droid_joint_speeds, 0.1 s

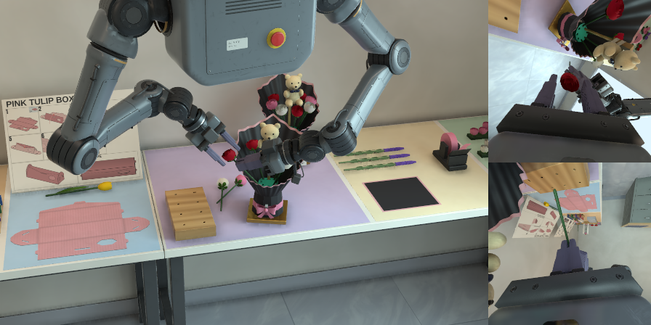R joints 13 51 -121 113 54 5 2, 115 -66 241, 52 77 -37, -85 47 -23, 3. L joints -7 31 -49 128 -65 -44 -52, 121 -28 281, -13 -62 -78, 7 -79 61, 48. Torso joints 659. Base. Camera -1434 636 1227, 79 -36 -50, -41 -91 1

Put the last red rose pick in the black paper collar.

[0.02, 0.02, -0.01, 0.00, -0.02, 0.02, -0.04, 1.00, -0.01, -0.06, -0.03, -0.08, 0.07, -0.03, -0.09, 0.55, 0.000, 0.000, 0.000, 0.00]
